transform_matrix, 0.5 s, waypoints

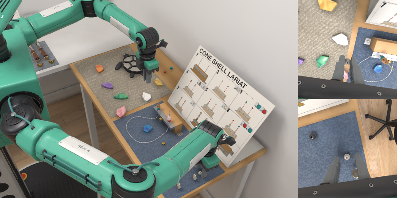R 601 -452 30, 0 0 -100, 1 -100 0, 32. L 579 -19 140, 0 0 -100, 10 -99 0, 12. Base. Camera 147 -953 1025, 31 65 -70, 91 -42 1
right matrix: 1.000 0.011 -0.004 0.601 0.011 -1.000 -0.004 -0.452 -0.004 0.004 -1.000 0.030; gripper: 0.032
left matrix: 0.995 0.101 0.004 0.579 0.101 -0.995 0.001 -0.019 0.004 -0.001 -1.000 0.140; gripper: 0.012
base: 0.000 0.000 0.000

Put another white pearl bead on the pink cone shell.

left matrix: 0.995 0.101 0.007 0.580 0.101 -0.995 -0.003 -0.110 0.007 0.003 -1.000 0.156; gripper: 0.000
